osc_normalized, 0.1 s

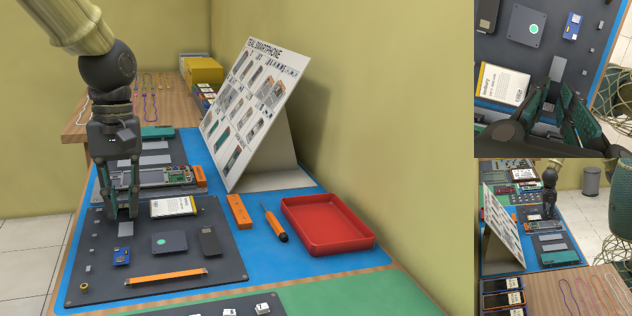R 586 -55 30, -1 -15 -99, -100 6 0, 21. Camera 603 -649 359, 28 88 -39, 96 -29 2

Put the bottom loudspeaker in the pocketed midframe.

[-0.005, 0.017, 0.046, 0.000, 0.000, 0.000, 0.69]
